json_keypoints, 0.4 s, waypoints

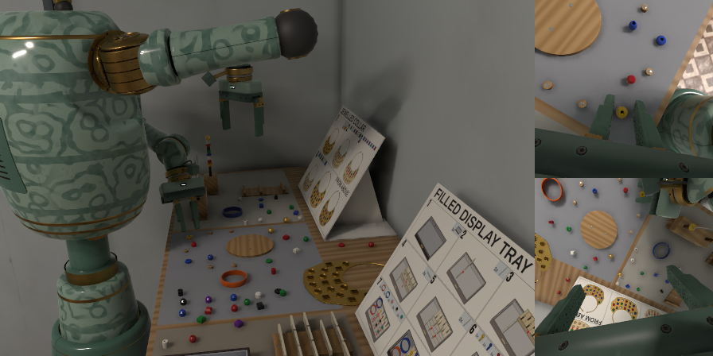R 364 -183 287, 0 0 -100, 0 100 0, 110. L 234 -102 38, -19 -46 -87, -93 35 1, 26. Base. Camera -505 -1140 591, 67 67 -32, 70 -71 -4
{"right": {"points": [364.4, -183.0, 406.6, 364.3, -248.0, 286.6, 364.2, -118.0, 286.6]}, "left": {"points": [256.1, -46.8, 142.4, 212.4, -94.2, 38.6, 255.4, -110.5, 38.1]}, "base": [0.0, 0.0, 0.000]}

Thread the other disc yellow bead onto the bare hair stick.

{"right": {"points": [364.2, -183.0, 406.3, 364.1, -248.0, 286.3, 364.1, -118.0, 286.3]}, "left": {"points": [254.0, -41.3, 120.8, 210.6, -89.0, 17.0, 253.9, -104.9, 16.5]}}
